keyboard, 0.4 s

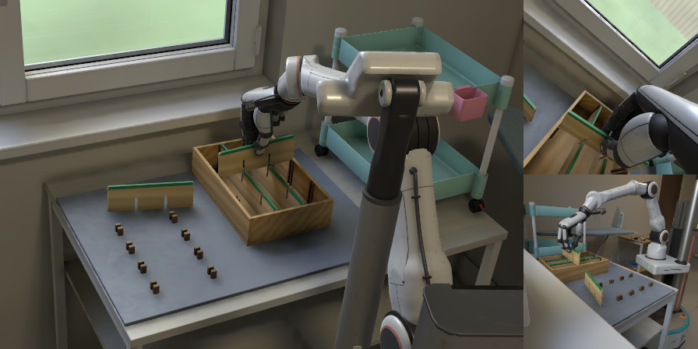R 82 1059 1753, 1 100 6, -46 -5 89, 0, tips 21 55 176, 33 76 178, 9 77 177, -14 60 80, -31 60 73. Base. Camera 1945, 5 54 84, 100 -9 0

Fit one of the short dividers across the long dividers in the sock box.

> d3 f12 w1 k1 j2
